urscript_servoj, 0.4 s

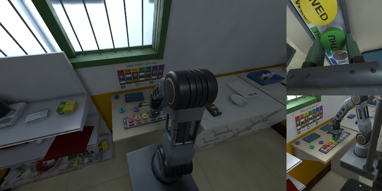R joints 10 11 135 1 35 -89, 369 -52 40, 0 1 -100, 98 -19 0, 45. Torso joints 480. Base. Camera 16 142 649, 66 -21 -72, -30 -95 0
servoj([0.1705, 0.1874, 2.3529, 0.0117, 0.6046, -1.5596])
rq_move(132)
set_torso([0.480])
set_base([0.000, 0.000, 0.0000])

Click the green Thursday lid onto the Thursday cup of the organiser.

servoj([0.1705, 0.1963, 2.3551, 0.0119, 0.5923, -1.5595])
rq_move(105)
set_base([0.000, 0.000, 0.0002])
